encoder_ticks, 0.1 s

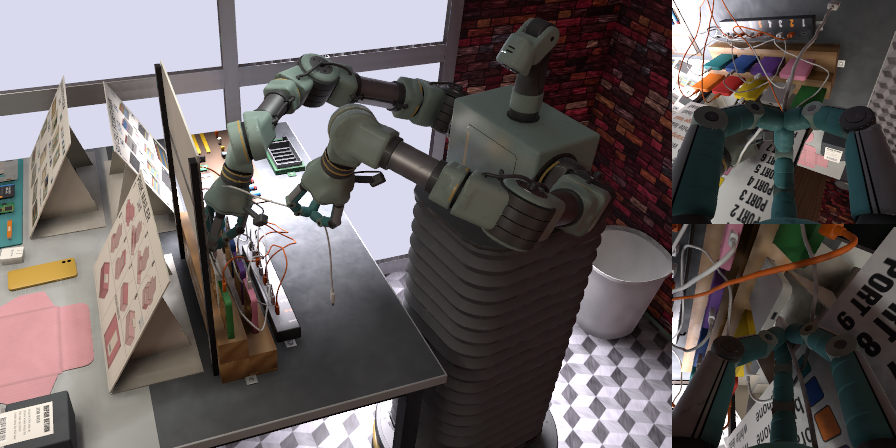R joints 111 13 -113 61 127 -90 83, 686 -126 262, 31 -8 -95, 93 -18 32, 0, tips 0 -6 146, 9 5 147, -7 3 147. L joints 115 24 -90 79 -90 96 134, 552 31 387, 10 -43 -90, -25 86 -44, 0, tips 0 7 134, 7 -4 133, -7 -4 134. Torso joints 371. Base. Camera 1034 944 1116, -41 -70 -59, -87 49 3
3316,2201,764,2740,3495,1027,2988,0,0,-6,146,9,5,147,-7,3,147,3358,2326,1028,2944,1028,3137,3573,0,0,7,134,7,-4,133,-7,-4,134,371,0,0,2048

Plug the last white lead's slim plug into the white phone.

3312,2202,763,2743,3486,1035,2990,0,0,1,142,-2,-1,141,5,-3,140,3358,2326,1028,2945,1027,3136,3580,0,0,1,129,-1,1,127,2,1,127,371,0,0,2048
